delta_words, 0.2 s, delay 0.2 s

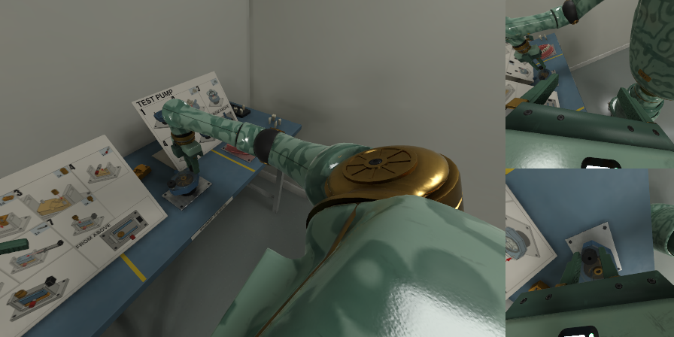R -216 469 500, 0 100 0, 71 0 -71, 33. L -298 274 62, 72 46 52, 39 35 -85, 110. Base. Camera 552, 0 69 73, 100 0 0

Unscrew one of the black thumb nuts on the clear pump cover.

R near 1 cw 53 close 1 B500500500
